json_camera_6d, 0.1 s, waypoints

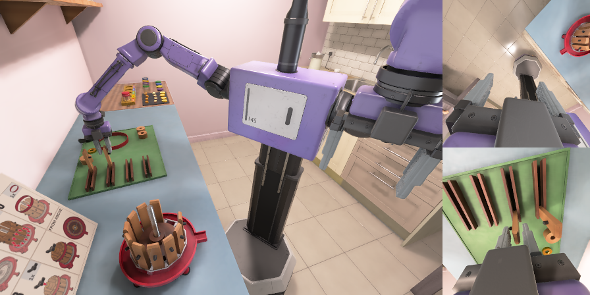R -508 10 869, -2 83 56, -92 20 -33, 27. L 219 39 310, -2 83 56, -81 -34 48, 94. Base. Camera 1468, 2 -83 -56
{"right": {"position": [-0.508, 0.010, 0.869], "rotation": [0.389, 0.526, -0.757, -0.921, 0.203, -0.332], "gripper": 0.027}, "left": {"position": [0.219, 0.039, 0.310], "rotation": [-0.584, 0.443, -0.680, -0.812, -0.338, 0.476], "gripper": 0.094}, "base": [0.000, 0.000, 0.000]}

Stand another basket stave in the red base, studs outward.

{"right": {"position": [-0.508, 0.010, 0.869], "rotation": [0.393, 0.522, -0.757, -0.919, 0.201, -0.338], "gripper": 0.027}, "left": {"position": [0.219, 0.039, 0.309], "rotation": [-0.584, 0.443, -0.681, -0.812, -0.338, 0.476], "gripper": 0.094}, "base": [0.000, 0.000, 0.000]}
